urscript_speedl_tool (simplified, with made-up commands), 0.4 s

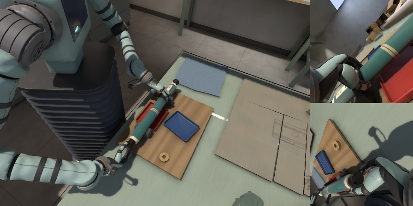R -88 689 317, 49 0 87, 17 98 -9, 41, tips 12 11 104, 19 66 105, 3 65 105. L 60 682 575, 37 91 -20, -79 42 45, 39, tips 12 -13 104, 17 -64 105, 3 -65 105. Base. Camera 753, 2 78 63, 100 -3 0

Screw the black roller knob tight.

right: speedl(in_tool([0.000, -0.002, -0.001, 0.00, 0.00, -2.04]), a=5)
right: rq_move(154)
right: set_thumb([0.002, 0.017, 0.001])
right: set_index([-0.002, -0.014, -0.001])
right: set_middle([0.000, -0.011, 0.000])
left: speedl(in_tool([0.000, 0.001, 0.000, 0.00, 0.00, 0.00]), a=5)
left: rq_move(179)
left: set_thumb([0.000, 0.000, 0.000])
left: set_index([0.000, 0.000, 0.000])
left: set_middle([0.000, 0.000, 0.000])
set_base([0.000, 0.000, 0.000])
